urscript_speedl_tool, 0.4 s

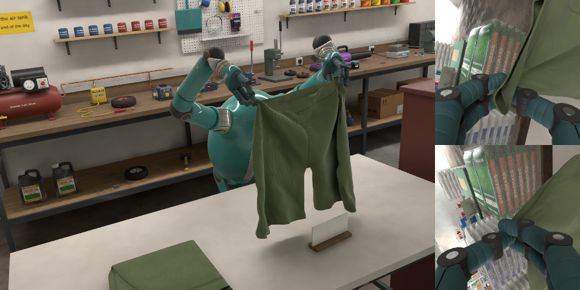R 87 284 1206, 48 53 -70, -10 83 55, 0, tips 0 -1 142, 12 -1 143, -12 8 147. L 399 289 1353, 6 50 -86, -40 80 44, 0, tips 0 4 141, 12 -8 144, -12 -7 144. Base. Camera 781, -3 33 94, 100 8 0

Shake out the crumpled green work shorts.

speedl(in_tool([0.012, -0.043, 0.111, 0.22, 0.16, -0.06]), a=5) # right
rq_move(255) # right
set_thumb([0.000, 0.000, 0.000]) # right
set_index([0.000, 0.000, 0.000]) # right
set_middle([0.000, 0.000, 0.000]) # right
speedl(in_tool([-0.024, -0.046, 0.108, 0.19, -0.04, 0.06]), a=5) # left
rq_move(255) # left
set_thumb([0.000, 0.000, 0.000]) # left
set_index([0.000, 0.000, 0.000]) # left
set_middle([0.000, 0.000, 0.000]) # left
set_base([0.000, 0.000, 0.000])
